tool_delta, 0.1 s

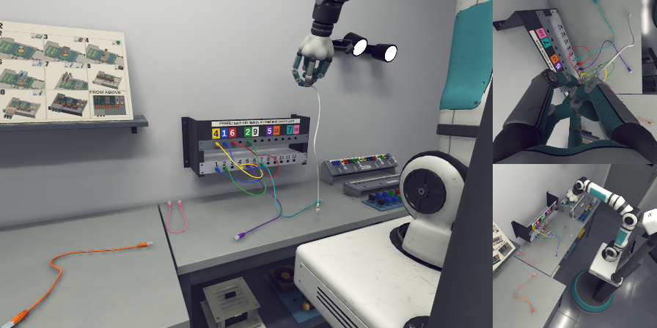R 198 -26 877, -9 91 41, -80 18 -57, 6, tips 0 -8 142, -14 5 115, 6 8 138, -8 13 141, 20 8 90. Base. Camera 1308, 0 27 96, 100 -2 0

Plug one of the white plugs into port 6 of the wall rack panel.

R498521502497499499494t500517486i495501491m494489491r504486492l499499503 B500500500
